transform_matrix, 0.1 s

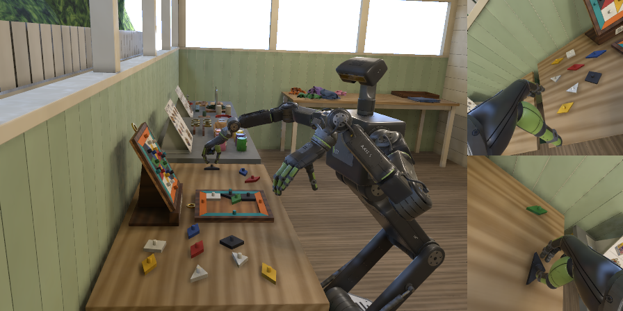R 491 -617 46, 0 0 -100, 94 -33 0, 26, tips 15 26 125, 24 68 125, 7 67 125, -10 40 66, -21 39 60. L 453 377 259, 0 0 -100, -100 0 0, 96, tips 15 12 123, 21 -106 124, 4 -106 125, -13 -107 122, -28 -104 102. Base. Camera 915 1416 666, -25 -93 -27, -97 25 3
right matrix: 0.329 0.944 -0.002 0.491 0.944 -0.329 0.005 -0.617 0.004 -0.003 -1.000 0.046; gripper: 0.026; thumb: 0.015 0.026 0.125; index: 0.024 0.068 0.125; middle: 0.007 0.067 0.125; ring: -0.010 0.040 0.066; little: -0.021 0.039 0.060
left matrix: 0.000 -1.000 -0.002 0.453 -1.000 0.000 0.000 0.377 0.000 0.002 -1.000 0.259; gripper: 0.096; thumb: 0.015 0.012 0.123; index: 0.021 -0.106 0.124; middle: 0.004 -0.106 0.125; ring: -0.013 -0.107 0.122; little: -0.028 -0.104 0.102
base: 0.000 0.000 0.000

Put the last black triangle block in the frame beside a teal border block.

right matrix: 0.329 0.944 -0.002 0.490 0.944 -0.329 0.005 -0.617 0.004 -0.003 -1.000 0.035; gripper: 0.018; thumb: 0.015 0.032 0.125; index: 0.024 0.064 0.125; middle: 0.007 0.062 0.125
left matrix: 0.000 -1.000 -0.003 0.453 -1.000 0.000 -0.002 0.377 0.002 0.003 -1.000 0.259
